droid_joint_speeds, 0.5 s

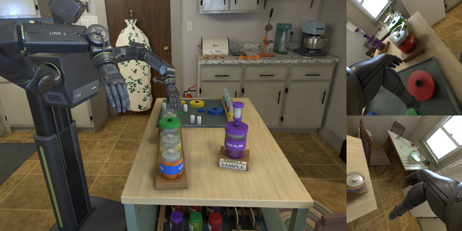R joints 156 54 -140 118 86 -81 88, 477 -308 1185, 0 0 -100, 79 -62 0, 81, tips 13 -10 103, 18 89 104, 3 90 105, -11 90 102, -24 88 86. L joints 92 82 -108 116 101 -42 -31, 432 287 946, 0 0 -100, -56 83 0, 81, tips 13 18 99, 18 -97 100, 4 -98 101, -11 -98 98, -24 -95 80. Torso joints 746. Base. Camera 860 -936 1447, -30 87 -39, 95 31 -2

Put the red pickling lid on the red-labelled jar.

[0.00, 0.00, 0.00, 0.00, 0.00, 0.00, 0.00, 0.00, 0.000, 0.000, 0.000, 0.000, 0.000, 0.000, 0.000, 0.000, 0.000, 0.000, 0.000, 0.000, 0.000, 0.000, 0.000, -0.09, -0.03, -0.02, -0.02, -0.09, 0.11, 0.06, 0.00, 0.000, 0.000, 0.000, 0.000, 0.000, 0.000, 0.000, 0.000, 0.000, 0.000, 0.000, 0.000, 0.000, 0.000, 0.000, 0.000, 0.000, 0.000, 0.000]
